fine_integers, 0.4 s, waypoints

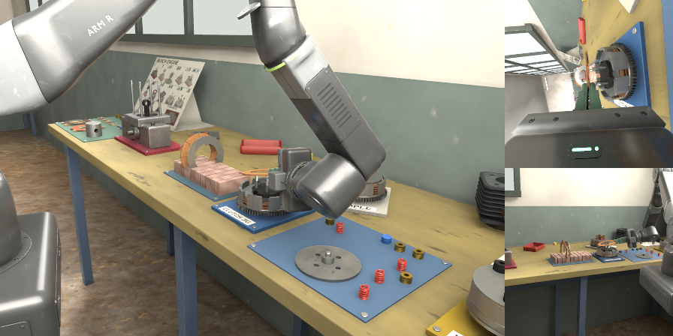R 576 122 96, 10 97 -22, -3 -22 -97, 2. Base. Camera 215 -562 360, 39 87 -31, 91 -41 2
57590,12201,9628,-17954,945,-664,212,0,0,0

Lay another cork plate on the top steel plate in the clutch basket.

57663,12189,7164,-17887,994,-600,19,-6,-1,1
